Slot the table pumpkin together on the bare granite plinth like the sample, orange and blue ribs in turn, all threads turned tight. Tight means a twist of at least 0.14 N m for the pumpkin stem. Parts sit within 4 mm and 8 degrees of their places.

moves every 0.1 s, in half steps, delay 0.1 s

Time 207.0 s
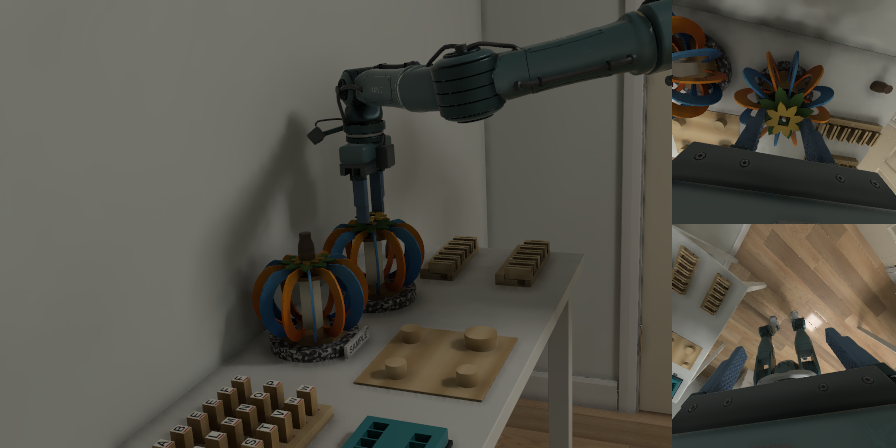C515 R649532619500600500589500547110e718492645 L505593584500600500545500589049e539533518

L500510500
hold
hold
hold
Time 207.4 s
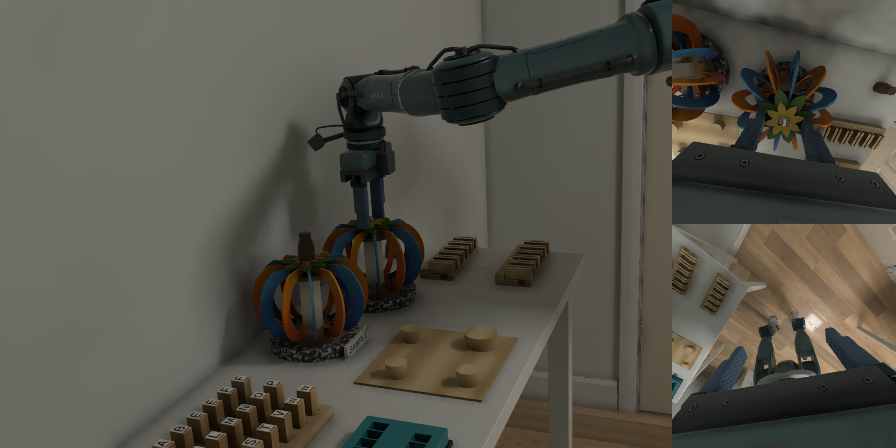C515 R649532619500600500589500547110e718492645 L505595584500600500545500589049e539533518

L500502500500500500510
L500502500500500500509
hold
hold
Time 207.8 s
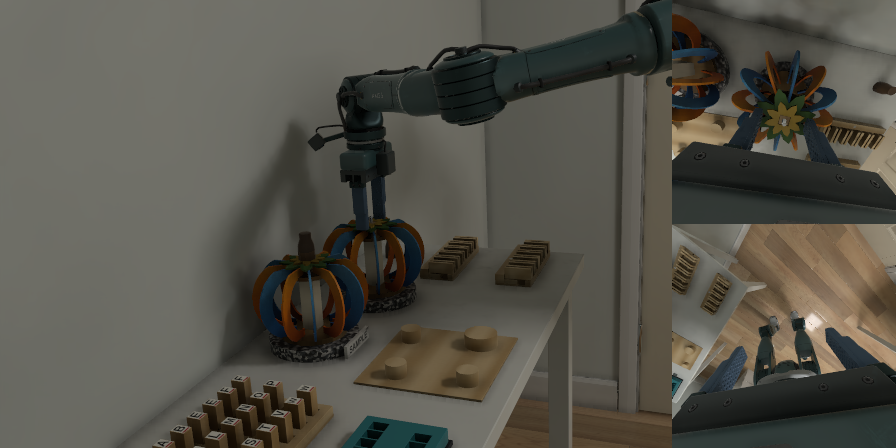C515 R649532619500600500589500547110e718492645 L505595584500600500545500589058e539533518

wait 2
L503476501500494500500
L504454500500486500484
L511460498500468500500
L517482497500452500500
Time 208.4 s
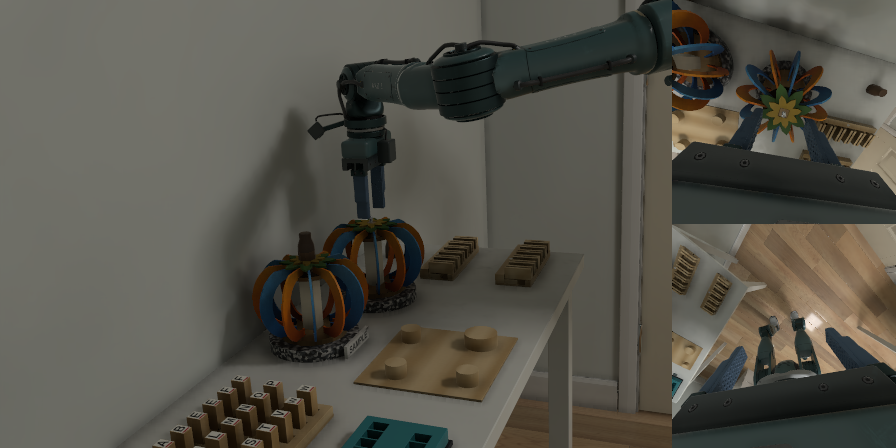C515 R649532619500600500589500547110e718492645 L507588584500600500533500594058e539531516

L521494497500444500500
L521498497500440500500e498492489
L521498497500440500500
L522498499500440500500
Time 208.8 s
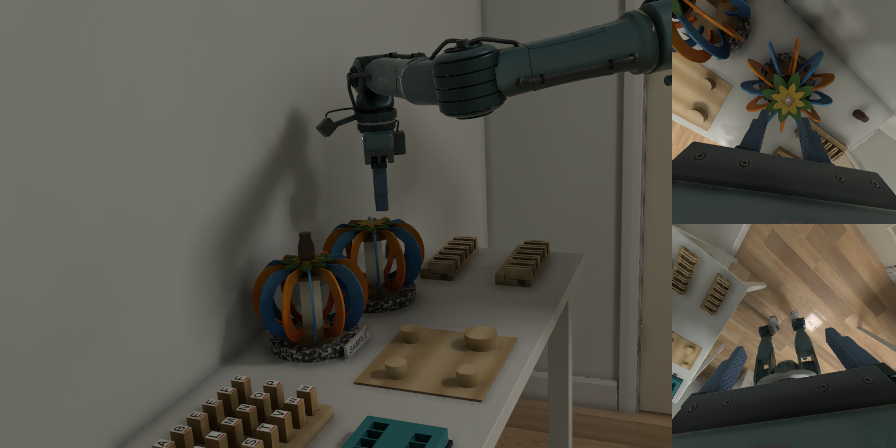C515 R649532619500600499589500546110e718492645 L511587583500600500489500599042e539530514

L522498499500440500500
L520500498500444500500
L517500497500454500500
L512500498500466500500
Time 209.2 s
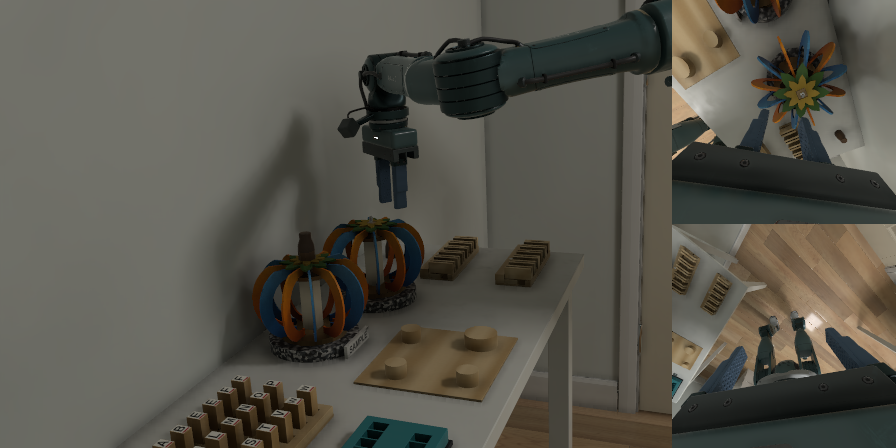C515 R649532619500600500589500547110e718492645 L516587583500600500450500587042e539531512

L506500499500482500500
hold
hold
B501499500
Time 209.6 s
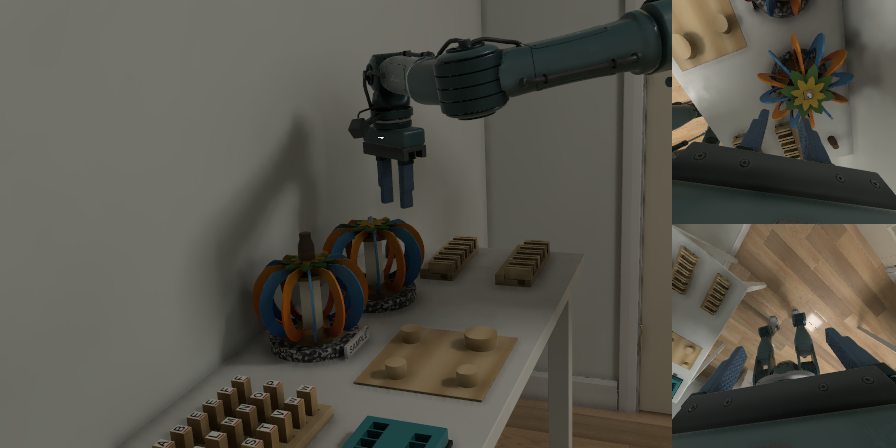C515 R649532619500600500589500547110e718492645 L517587583499600500443500582042e539531512

B505496500
B514490500
B524483500
B533476500
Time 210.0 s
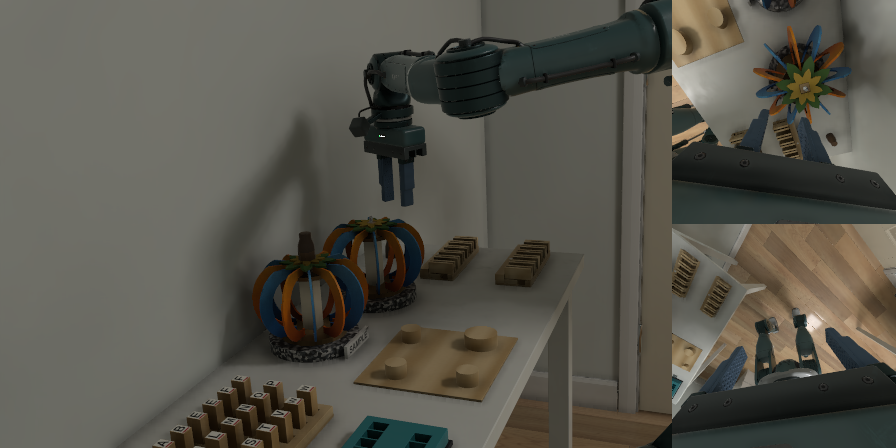C515 R650531625500600500589500547110e719492652 L518587589500600500443499582042e540531519

L500500504 B540471500
B544468500
B545468500
B544469500
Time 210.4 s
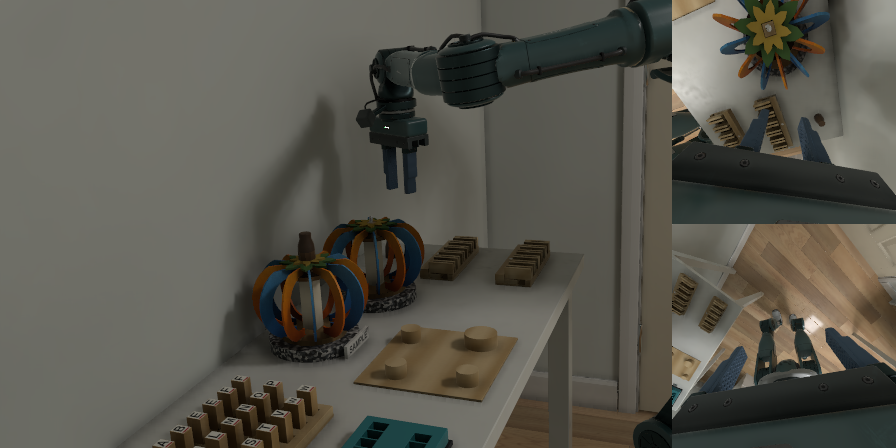C515 R653532649500600500589500547110e722492674 L521587613500600500443500582042e544531542

B540471500
B535474500
B528480500
B519487500
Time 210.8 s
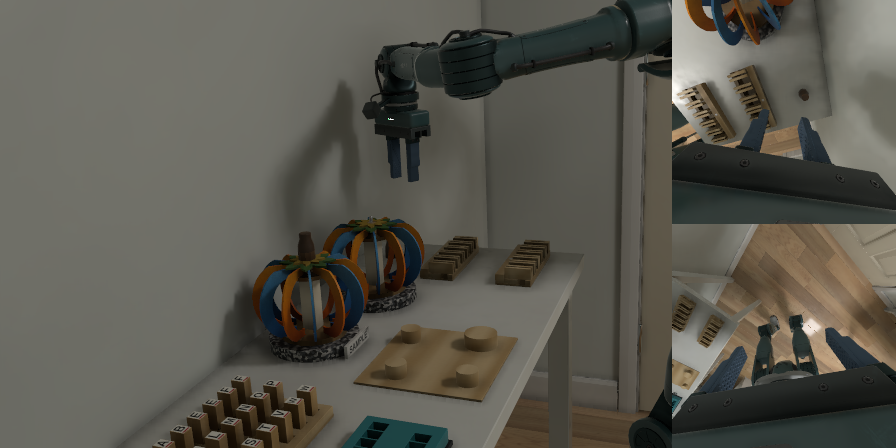C515 R656532669500600499589500546110e725492694 L524587633499600500443500582042e547531561

B508494500
hold
hold
hold
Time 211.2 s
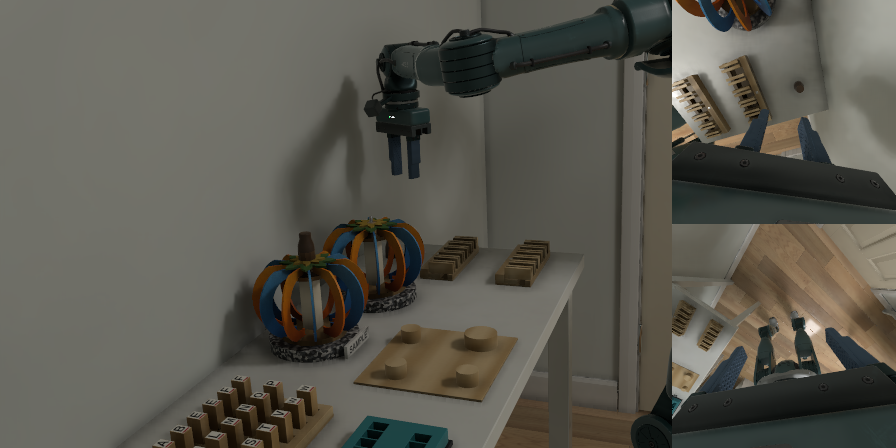C515 R656531670500600500589500547110e725492696 L524587635499600500443500582042e547531564

hold
hold
hold
L490526506
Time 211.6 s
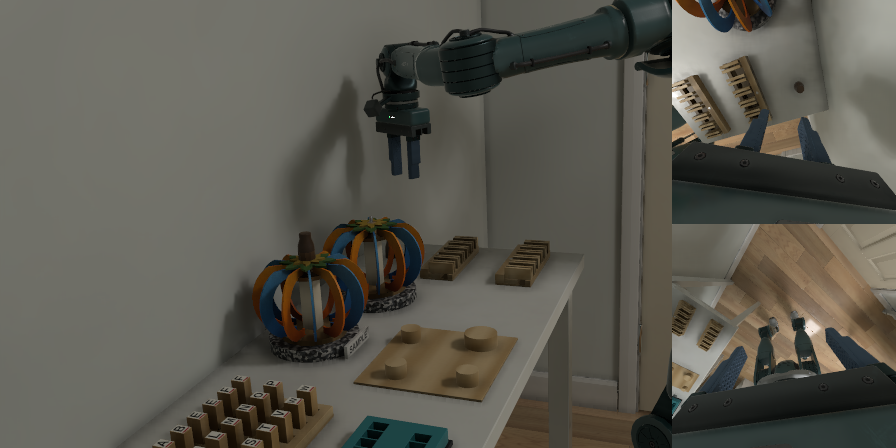C515 R656532671500600500589500546110e725492696 L524587635500600500443500582042e547531564

L479554512
L473572513
L471576514
L471578514
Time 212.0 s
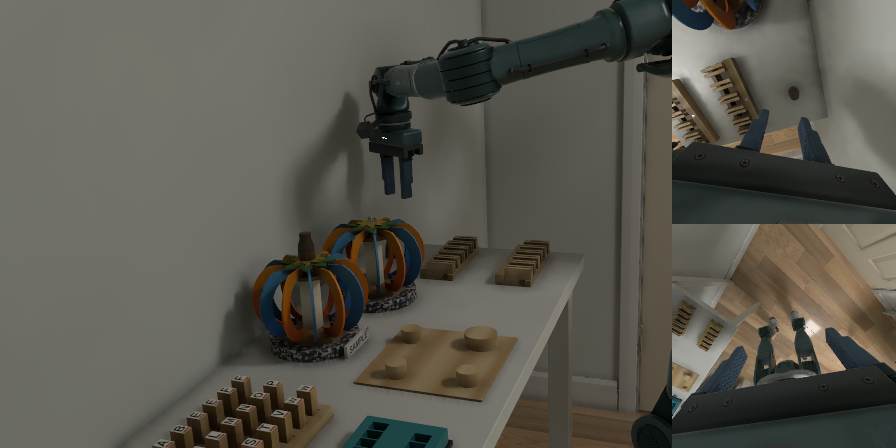C515 R656532671500600500589500547110e725492696 L519601638500600500443500582042e548536570

L475574512
L486560508
L495544503
L498524501
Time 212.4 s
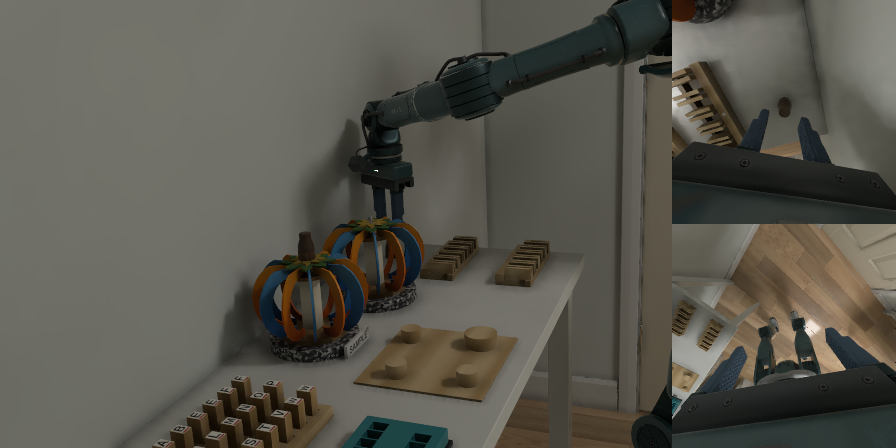C515 R656532671500600500589500547110e725492696 L515615640500600500443500582042e549542575

L500508500
hold
hold
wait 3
L501524502500498500500
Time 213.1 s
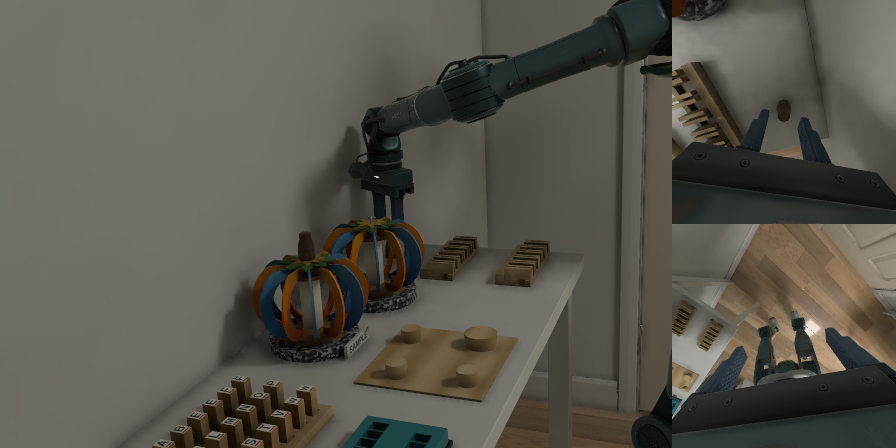C515 R656532671500600500589500546110e725492697 L515616640500600500443500582042e549542576

L504546502
L504554502
L500548500
L502528499
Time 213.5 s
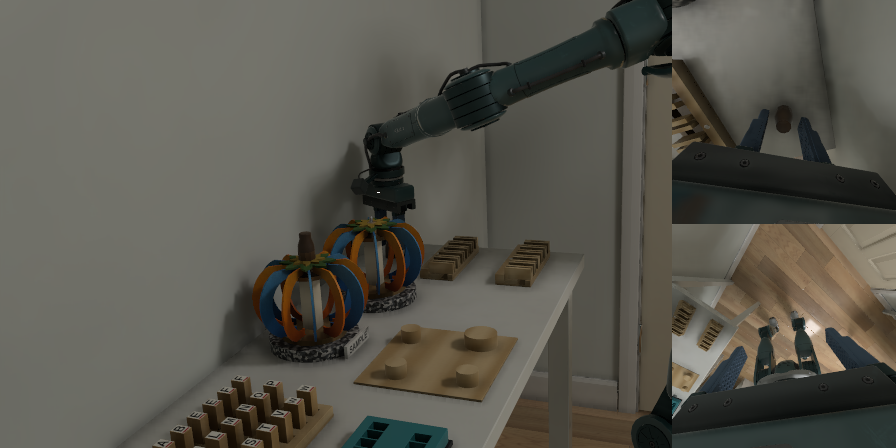C515 R656532671500600500589500547110e725492697 L515626640500600500442500582042e551547579

hold
L500500500
L500500500498500501478
L500500500
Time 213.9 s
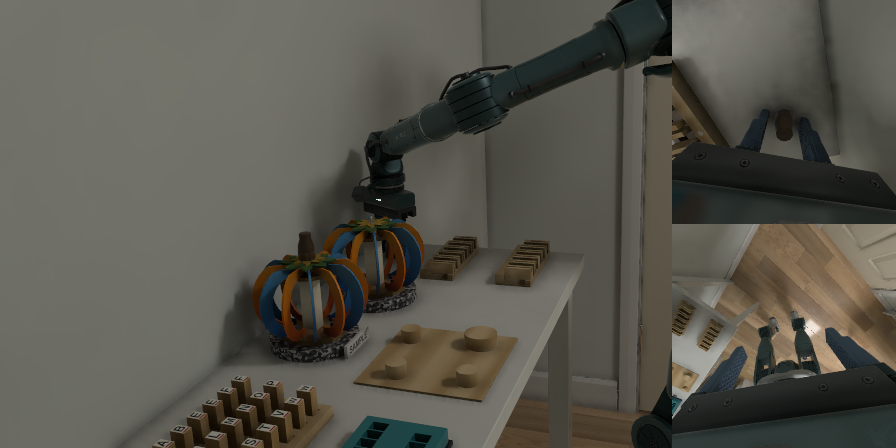C515 R656532671500600500589500547110e725492696 L515627640499600499442500582038e551547579

L500500500500500500500
hold
L500500500
hold
L500500500500500500494
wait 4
L500466500e491478492
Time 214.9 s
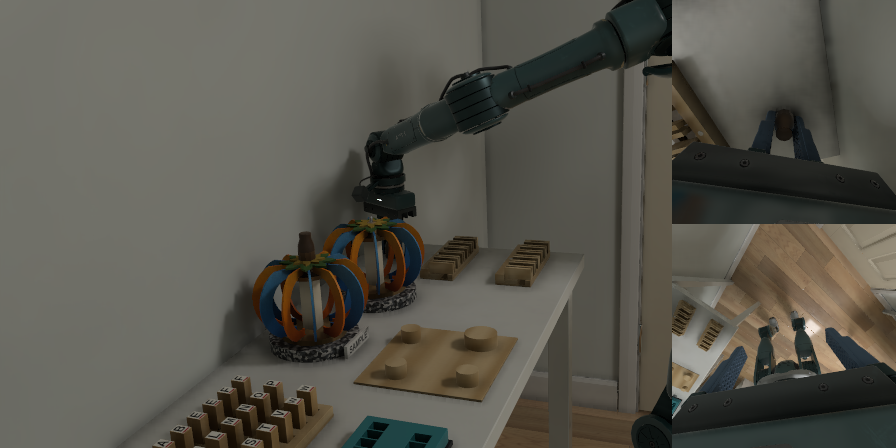C515 R656532671500600500589500547110e725492696 L515627640499600499442500582025e551547579

L499432498500498500500
L497414486500494500500
L493410472500490500500
L488416451500482500500
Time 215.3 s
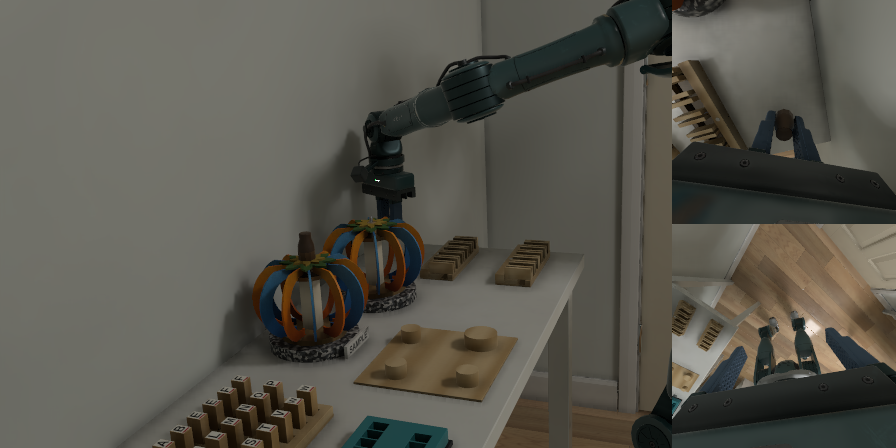C515 R656532671500600499589500547110e725492697 L515612638499600500440499580025e548539572

L486430432499476498500
L483446418501470497500
L481460410501468497500
L481466407500466500500
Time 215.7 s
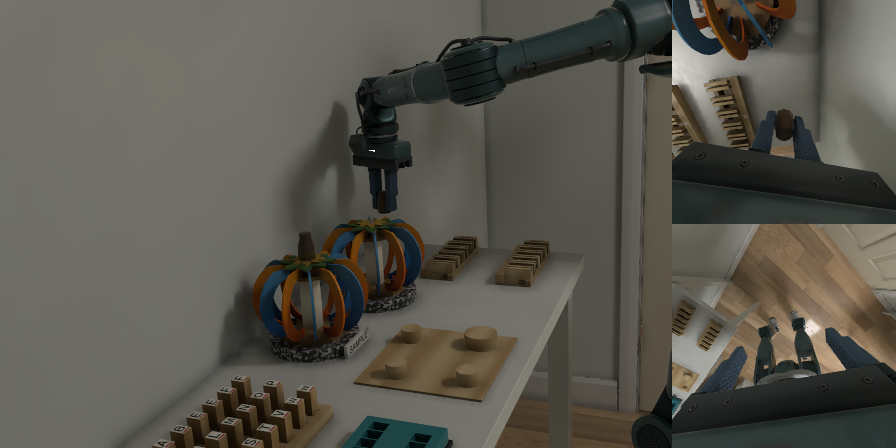C515 R656532671500600499589500547110e725492697 L512598622499600500425500567025e548530555

L483468406500466500500
L480468405499466498500
L479468406499466498500
L482470409500466500500
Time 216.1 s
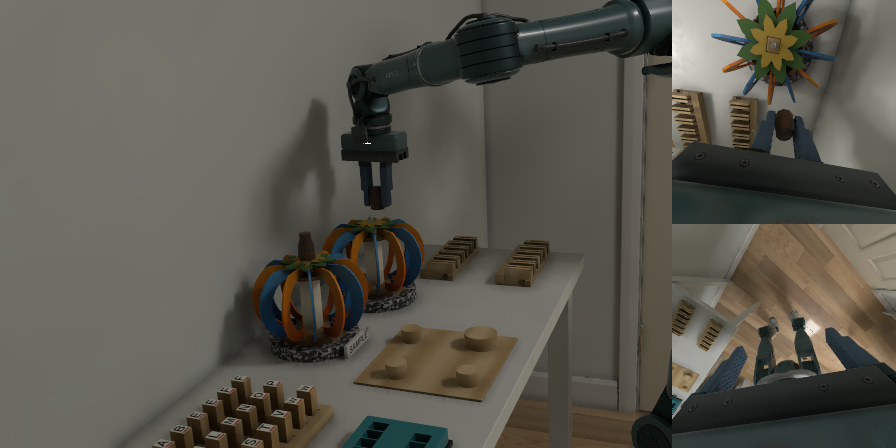C515 R656532671500600499589500546110e725492697 L508591601500600500411500545025e552521540

L485474417500470500500
L489494440500480500500
L492514466499488498500
L497514486
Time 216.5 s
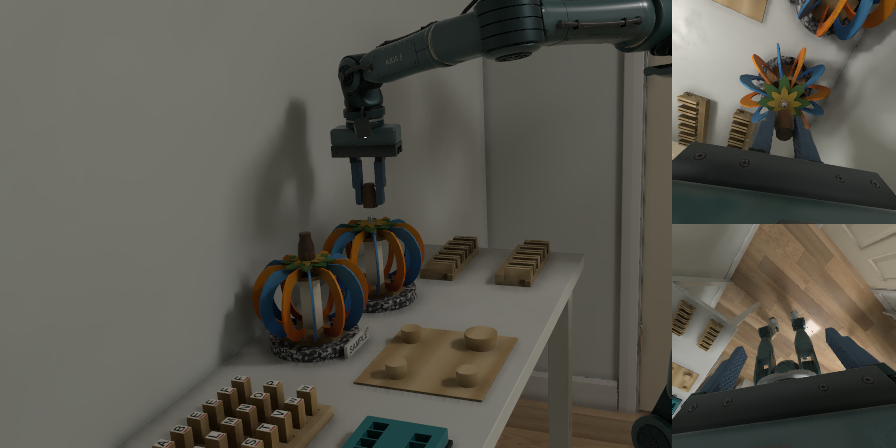C515 R656532671500600500589500546110e725492696 L506588585500600500404500527025e556515533

hold
hold
L500500500
hold
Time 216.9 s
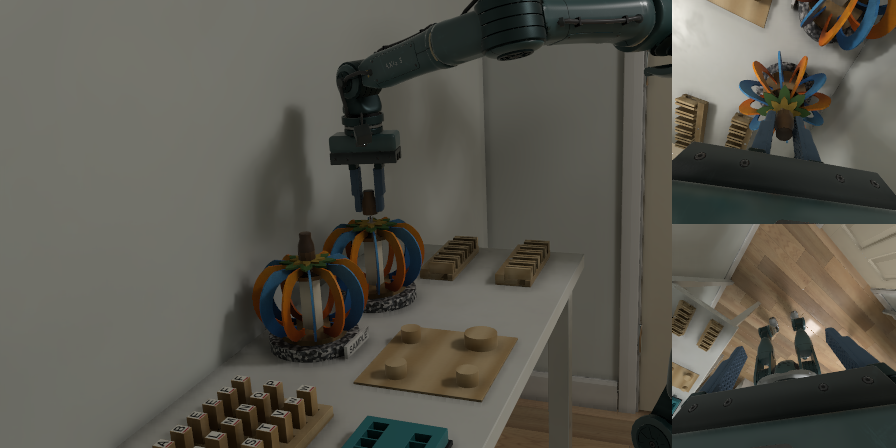C515 R656532671500600500589500547110e725492697 L505589584501600500403501526025e556515533

hold
hold
L501508502
L502516503
L501516502
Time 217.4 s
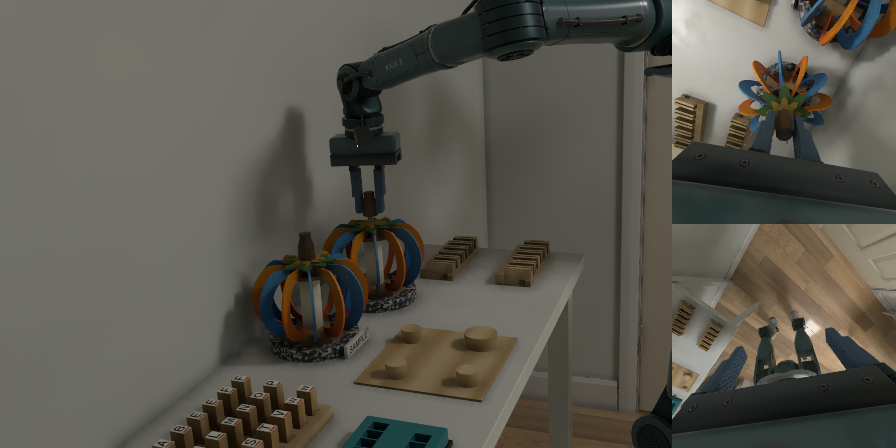C515 R656532671500600500589500547110e725492697 L506590584501600500403501526025e556515533

L500514500
hold
hold
hold
L500506500500546500500
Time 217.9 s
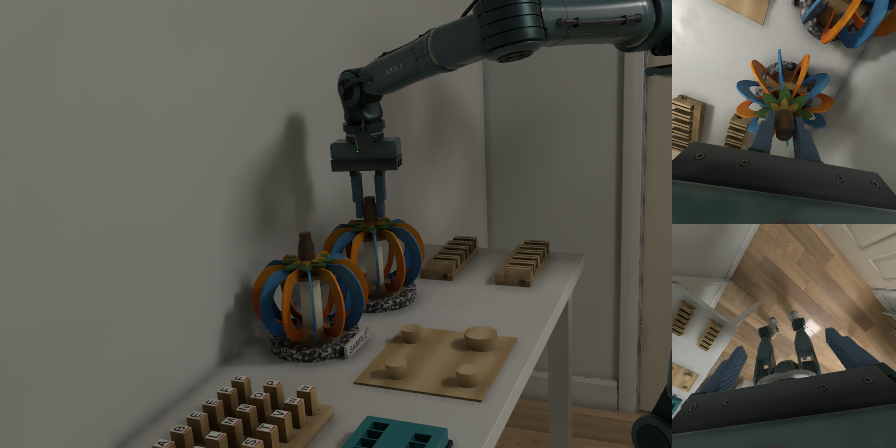C515 R656532671500600500589500547110e725492697 L506592585500600500403500526025e556516534

L500506500500594500500
L500506500500610500500
L500506500500612500500
L500506500502612499500
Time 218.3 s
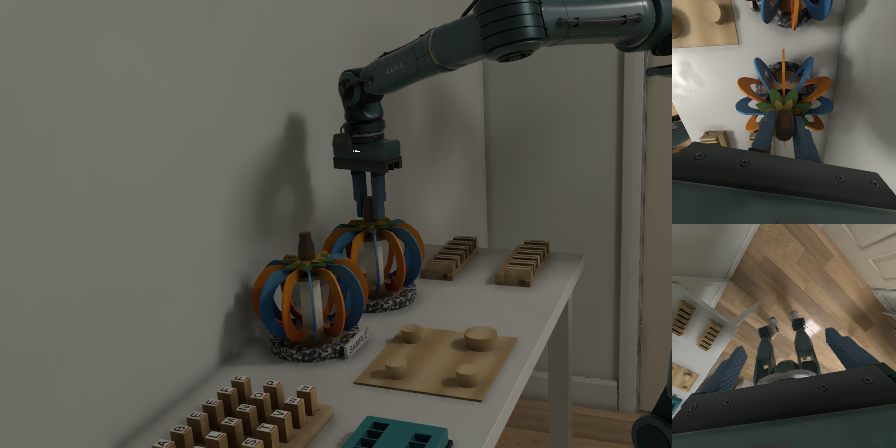C515 R656532671500600500589500547110e725492697 L506592584500600500439500579025e556515533

L500506500502612499500e500506496
L498506501500612500500
L498504501500612500500
L498504501500612500500
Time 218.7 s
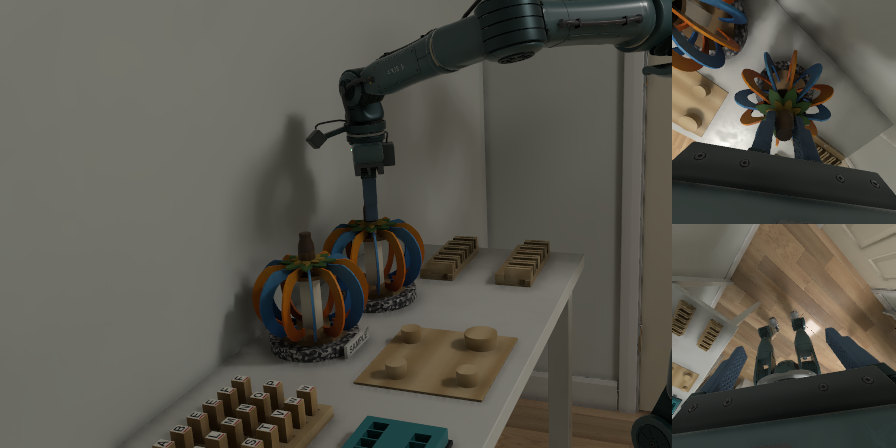C515 R657532671500600500589500547110e725492697 L506592584500600500519500598025e556516533

L499504503500612500500
L499504503502614499500
L499504503501614497500
L499504503500612500500
